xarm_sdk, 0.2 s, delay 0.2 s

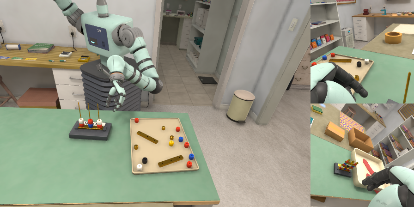R 405 4 474, 0 0 -100, 100 0 0, 81, tips 13 -10 103, 18 89 104, 3 90 105. L 443 463 109, 64 -2 -77, -3 -100 0, 14, tips 13 -20 105, 13 -59 106, 5 -36 62. Base. Camera 882 936 536, -73 -44 -53, -56 82 9
right.set_servo_cartesian([404.9, 4.3, 473.9, 179.9, -0.1, 90.0])
right.set_gripper_position(850)
right.move_thumb(12.6, -10.3, 103.3)
right.move_index(17.8, 89.0, 104.3)
right.move_middle(3.4, 89.6, 105.3)
left.set_servo_cartesian([443.1, 463.1, 108.7, 179.9, -40.1, -1.8])
left.set_gripper_position(153)
left.move_thumb(12.7, -20.3, 104.9)
left.move_index(12.7, -58.7, 105.9)
left.move_middle(5.3, -36.1, 62.0)
base.move(0.0, 0.0, 0.0)

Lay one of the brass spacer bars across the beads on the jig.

right.set_servo_cartesian([405.6, 4.3, 473.8, 179.9, -0.1, 90.0])
left.set_servo_cartesian([440.1, 464.0, 112.0, 180.0, -40.0, -1.8])
left.set_gripper_position(149)
left.move_thumb(12.8, -20.1, 105.0)
left.move_index(12.8, -57.8, 104.9)
left.move_middle(4.7, -36.4, 62.6)
